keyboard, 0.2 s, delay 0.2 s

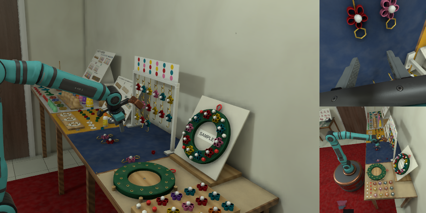R -198 512 1387, 13 89 43, -59 -28 76, 56. Base. Camera 601, 2 26 96, 100 -6 0

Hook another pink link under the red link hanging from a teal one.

> a11 f5 s6 k7 j5
